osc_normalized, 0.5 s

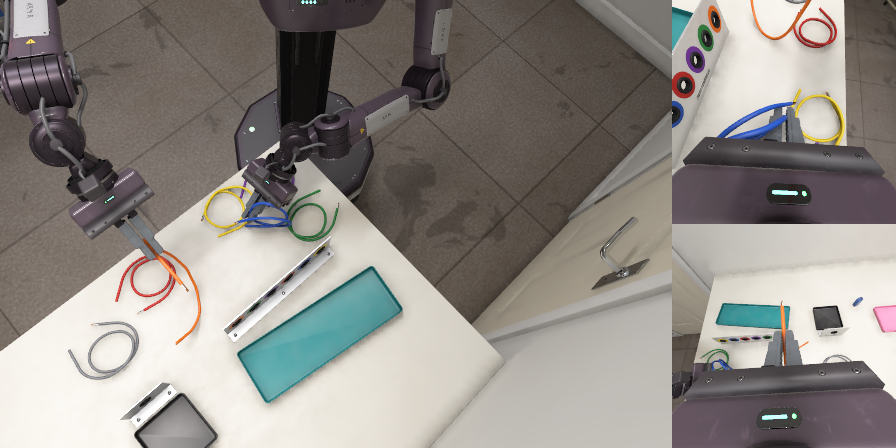R 629 -372 338, 64 42 -65, 55 -83 0, 4. L 487 -220 60, 44 -55 -71, -78 -62 0, 5. Camera 894 -195 1136, -31 14 -94, 17 98 9

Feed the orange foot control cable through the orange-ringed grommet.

[0.043, 0.031, -0.350, -0.051, 0.076, 0.001, 1.00, 0.000, 0.000, 0.000, 0.000, 0.000, 0.000, 1.00]
